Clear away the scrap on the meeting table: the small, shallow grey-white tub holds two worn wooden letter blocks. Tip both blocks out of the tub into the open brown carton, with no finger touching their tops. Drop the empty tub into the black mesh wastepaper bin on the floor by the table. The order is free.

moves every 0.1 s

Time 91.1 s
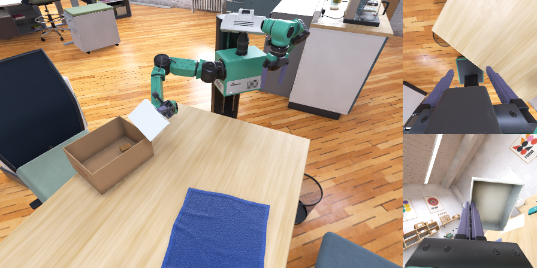C542 R460632430494448415427560468002e447640547 L576635483500600500406500467080e614597543

R557505492505496511500
R558506493505496511500
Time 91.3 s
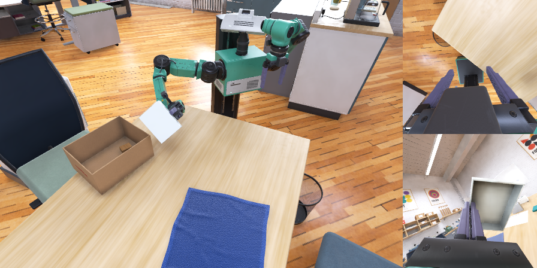C542 R472633427500451413423556469002e447640544 L576635483500600500406500467080e614597543

R557506493505496511500
R557508494505496511500
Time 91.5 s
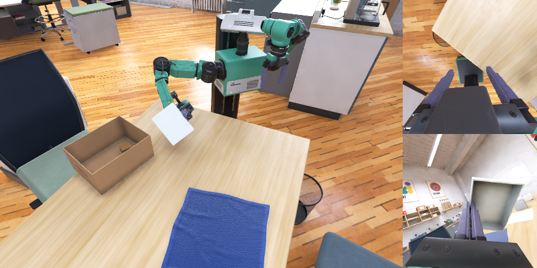C542 R485635426506455411420551469002e447641539 L576635483500600500406500467080e614597543

R557509495504495511500
R557510496504495511500
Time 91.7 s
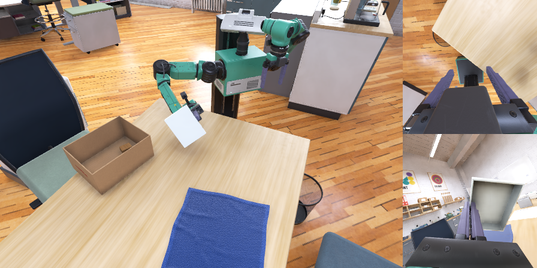C542 R497637424513459410417545467002e447643534 L576635483500600500406500467080e614597543

R557511496504496512500
R557511497504495511500
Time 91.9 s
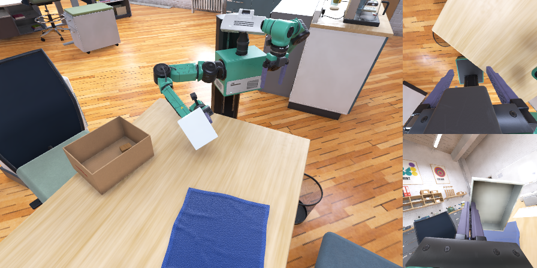C542 R509640423519463409414539466002e449646528 L576635483500600500406500467080e614597543

R557512498504495511500
R556513499504495511500
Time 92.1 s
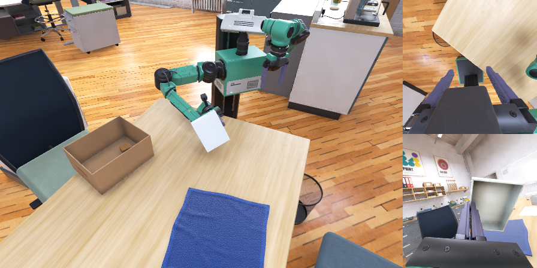C542 R521642422525467409413533464002e451649521 L576635483500600500406500467080e614597543

R556514500504495511500
R556514501503494511500
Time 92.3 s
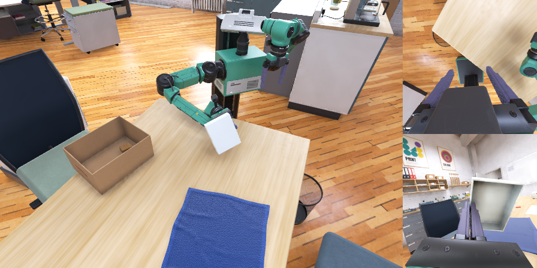C542 R533646421531473409412528462002e454653514 L576635483500600500406500467080e614597543

R556514501503494510500e523515468
R556514502504495510500
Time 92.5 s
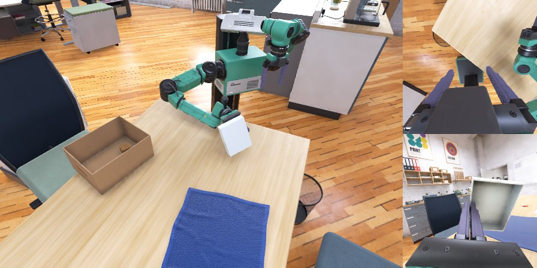C542 R545649421536477410412522459002e459657507 L576635483500600500406500467080e614597543

R556513503504495511500
R555514503504494510500
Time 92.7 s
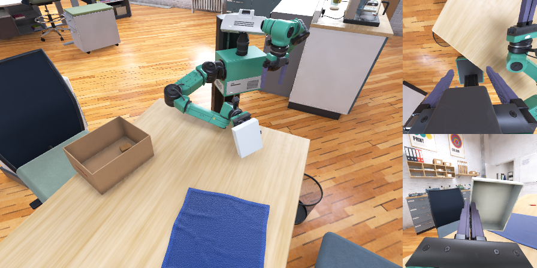C542 R557652421541483410412517456002e465659500 L576635483500600500406500467080e614597543

R555514503504494510500
R555515504504494510500
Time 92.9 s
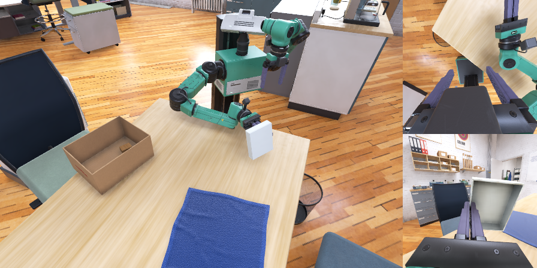C542 R569655421546489412413512453002e472662495 L576635483500600500406500467080e614597543

R555516505504494510500e537503478
R555515505505494510500e539499480
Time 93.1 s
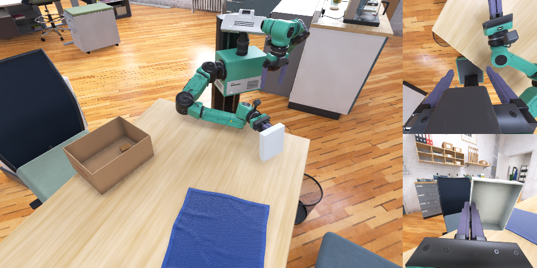C542 R581659422551495414414507449002e480663490 L576635483500600500406500467080e614597543

R554516506505494510500e541499483
R553517508504494509500e542499486
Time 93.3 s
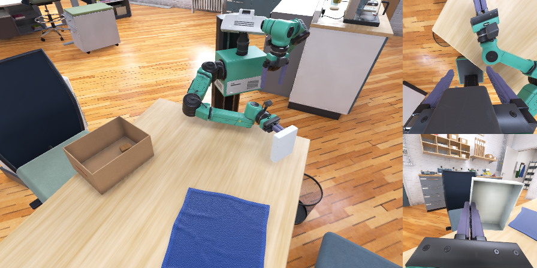C542 R593663423555502416416503445002e489663486 L576635483500600500406500467080e614597543

R552518510504494509500
R551518512505494509500
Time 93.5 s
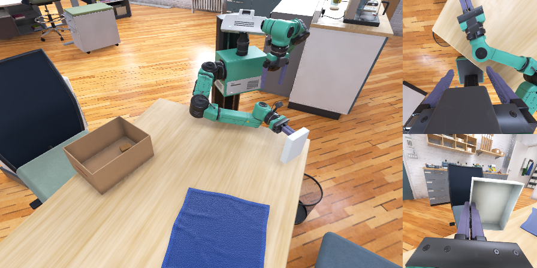C542 R605667425558508419419499442002e498663483 L576635483500600500406500467080e614598543

R550518516505494509500
R549517519505494508500
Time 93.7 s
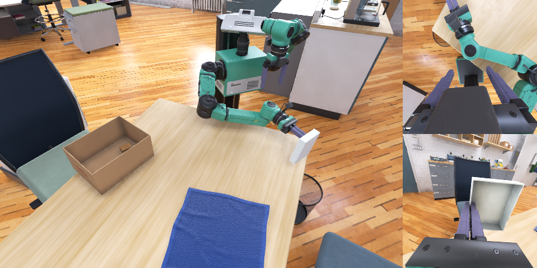C542 R614670427560514422421497439002e507662482 L577635483500600500406500467080e614597543

R548516524505493508500
R547515528506492508500
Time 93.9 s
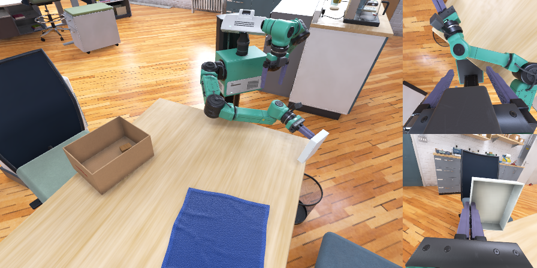C542 R627675433564522426426494434002e516661483 L577635483500600500406500467080e614597543

R544514532507491509500
R542514535507490509500
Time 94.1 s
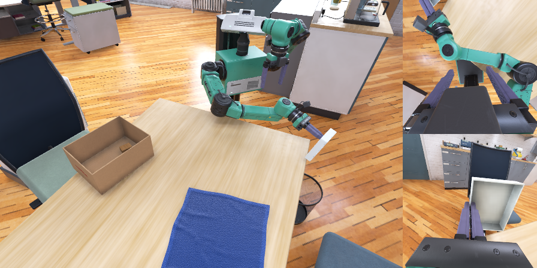C542 R637678440567530432431493428002e524660484 L577635483500600500406500467080e614597543

R540516537507490508500
R537519539508489508500
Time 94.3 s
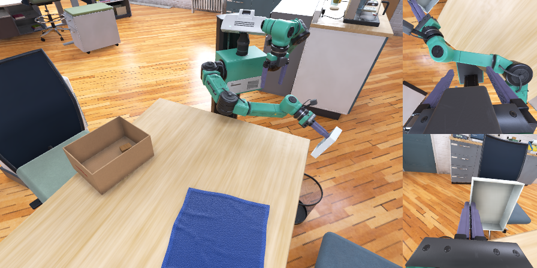C542 R644681445569536437435493424002e531658486 L577635483500600500406500467080e614597543

R531524542509488508500
R526529543510488508500
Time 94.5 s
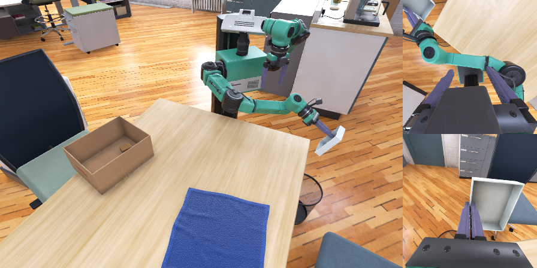C542 R654687456572546448444495417002e536658488 L577635483500600500406500467080e614597543

R521533543510489508500
R516536543510489508500
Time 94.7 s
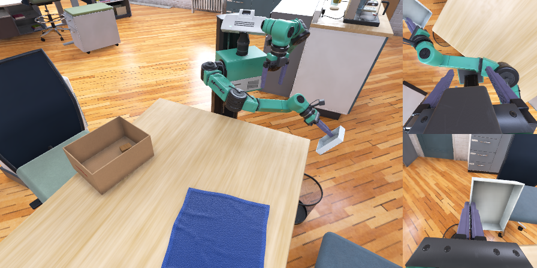C542 R659694465573554458452498412002e541658490 L577635483500600500406500467080e614597543

R511540541510490508500
R508542538510491508500
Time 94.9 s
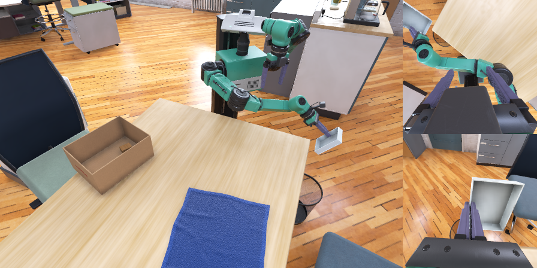C542 R662703474573561468459502409002e544659493 L577635483500600500406500467080e614597543

R504545531510492507500
R500546524509493507500
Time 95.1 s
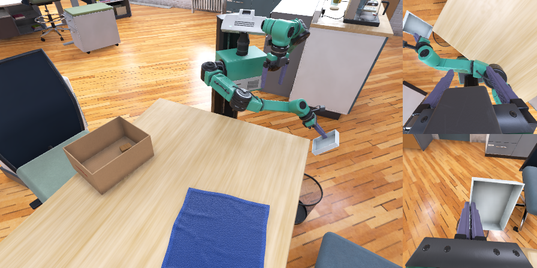C542 R663713481571567478464507407002e547662495 L577635483500600500406500467080e614597543

R497544515508494506500
R496540509506495504500
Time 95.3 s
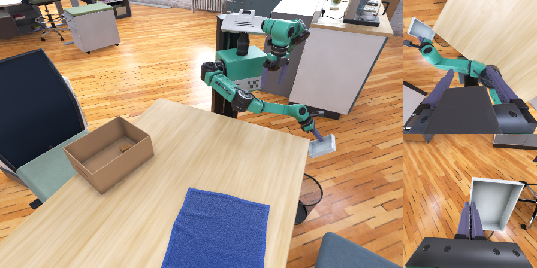C542 R663723485569571485468511406002e549665498 L577635483500600500406500467080e614597543

R495534505505496502500
R495527502504497502500
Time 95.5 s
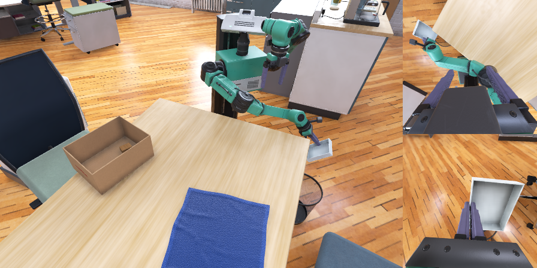C542 R662731486568573490471515405002e550668500 L577635483500600500406500467080e614597543

R497514501
hold
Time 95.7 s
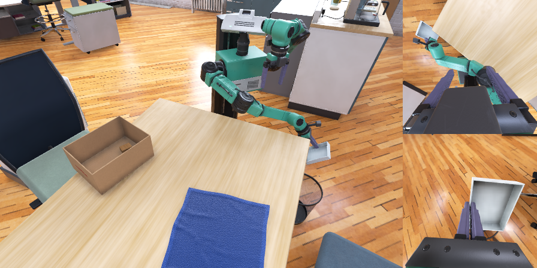C542 R662735486567574493472516405002e551669501 L577635483500600500406500467080e614597543

R499499501
hold
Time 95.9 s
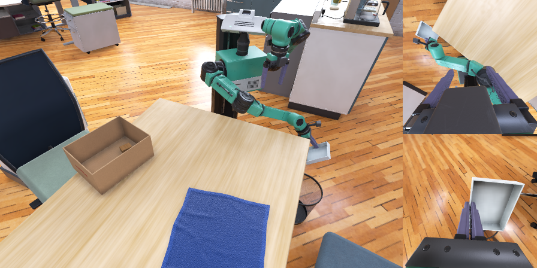C542 R662735486567574493472516405002e551669501 L577635483500600500406500467080e614597543

hold
R499499500
R499499500500500500540
R499499500500500500540
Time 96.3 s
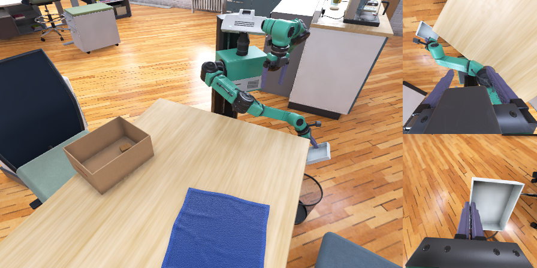C542 R662735486567574493472516405003e551669501 L577635483500600500406500467080e614597543

R499499501500500500540
R499499501500500500515
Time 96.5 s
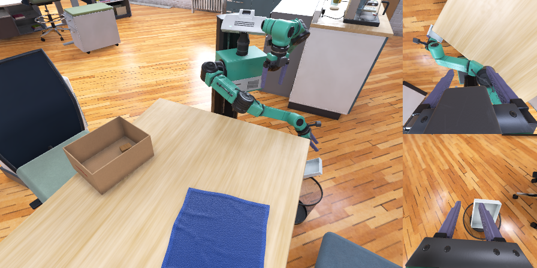C542 R662735486567574493472516405043e551669501 L577635483500600500406500467080e614597543

hold
hold
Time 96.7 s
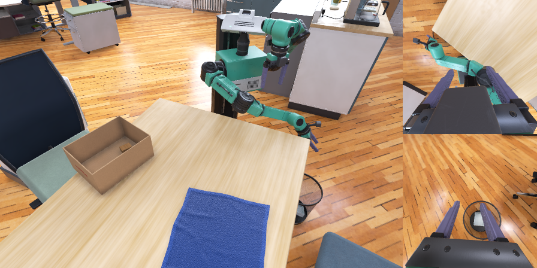C542 R662735486567574493472516405049e551669501 L577635483500600500406500467080e614597543

R499493501500500500530
R499481501
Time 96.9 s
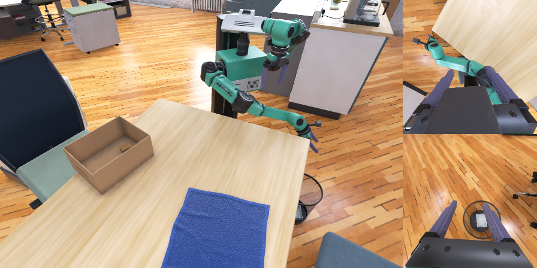C542 R662734486567574493472516405078e551668501 L577635483500600500406500467080e614597543

R499471500
R499465501
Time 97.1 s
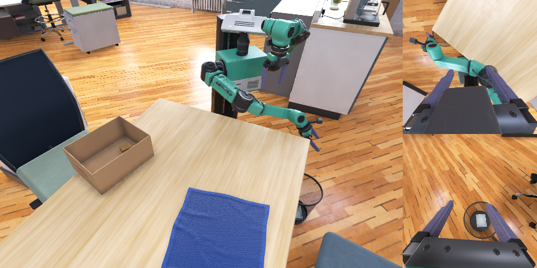C542 R662728486567574493472516405079e549665498 L577635483500600500406500467080e614597543

R499463501e496477490
R500463501
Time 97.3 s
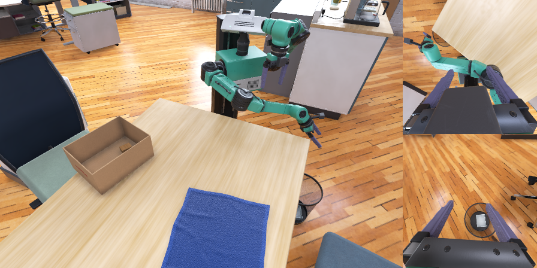C542 R661720486567574493472516405079e548661496 L577635483500600500406500467080e614598543

R500466501
R499470501
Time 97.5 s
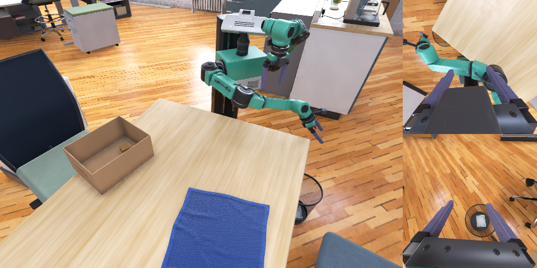C542 R662713486567574493472516405079e548657495 L577635483500600500406500467080e614598543

R499478501
R499489501
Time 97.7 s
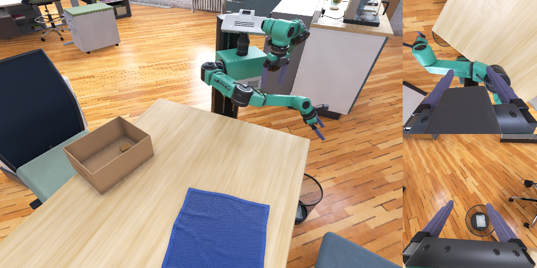C542 R662709486567574493472516405079e547654494 L577635483500600500406500467080e614598543

hold
hold
hold
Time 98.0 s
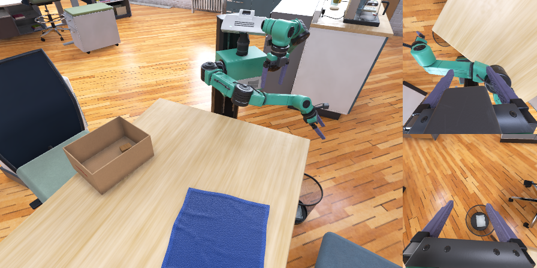C542 R661707486567574493472516405079e547654494 L577635483500600500406500467080e614598543

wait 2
R498500500
hold
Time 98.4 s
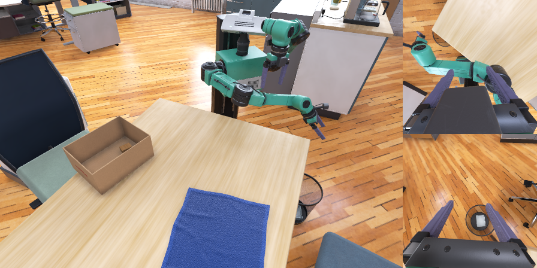C542 R661708486567574493472516405079e547654494 L577635483500600500406500467080e614598543

hold
hold
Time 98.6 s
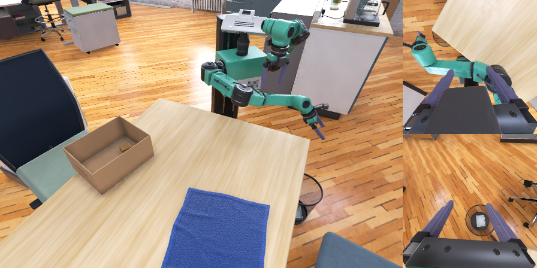C542 R661708486567574493472516405079e547654494 L577635483500600500406500467080e614598543

hold
hold
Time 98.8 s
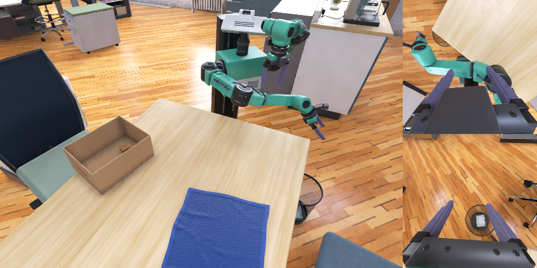C542 R661708486567574493472516405079e547654494 L577635483500600500406500467080e614598543

hold
hold
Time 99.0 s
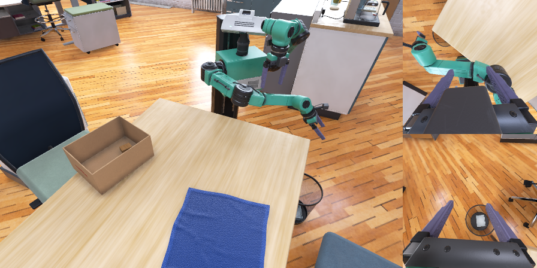C542 R661708486567574493472516405079e547654494 L577635483500600500406500467080e614598543

hold
hold
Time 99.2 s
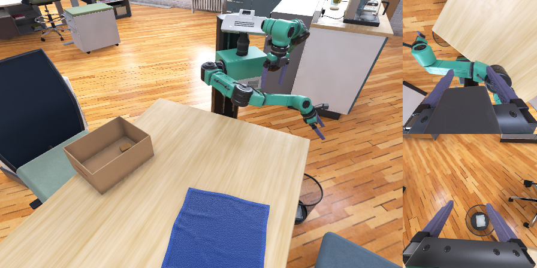C542 R661708486567574493472516405079e547654494 L577635483500600500406500467080e614598543

done
